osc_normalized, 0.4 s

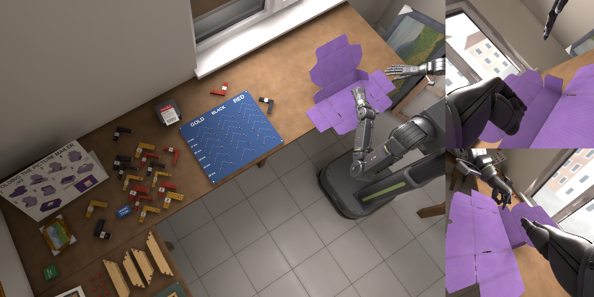R 357 -195 920, 13 13 -98, 71 68 18, 25, tips 47 87 62, 23 120 81, 4 129 85, -15 121 82, -34 104 70. L 426 25 877, 50 -28 -82, -71 41 -57, 0, tips 18 -37 67, 15 -39 104, 5 -36 62, -8 -33 56, -19 -33 50. Base. Camera 65 1099 2444, 28 -16 -95, -51 -86 -1

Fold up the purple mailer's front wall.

[0.001, 0.008, 0.001, -0.003, 0.003, 0.000, 0.38, 0.000, 0.000, 0.000, 0.000, 0.000, 0.000, 0.000, 0.000, 0.000, 0.000, 0.000, 0.000, 0.000, 0.000, 0.000, -0.001, 0.005, 0.001, -0.002, 0.003, 0.000, 1.00, 0.000, 0.000, 0.000, 0.000, 0.000, 0.000, 0.000, 0.000, 0.000, 0.000, 0.000, 0.000, 0.000, 0.000, 0.000, -0.240, -0.097, -0.004]
